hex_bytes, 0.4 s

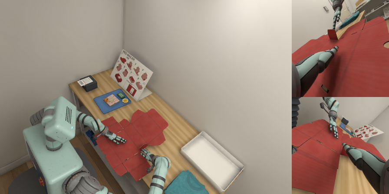R 137 1166 572, -14 99 1, -35 -6 94, 23, tips 47 87 62, 22 120 82, 3 126 90. L -99 1233 733, 16 97 -18, -98 17 4, 25, tips 46 -87 63, 22 -121 82, 4 -129 86. Base. Camera 2012, 8 70 71, 99 -11 0

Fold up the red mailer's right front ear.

A1C57F8D77507A382BB67800800800800800800800800800800800800800800800E01800800800800800800800800800800800800
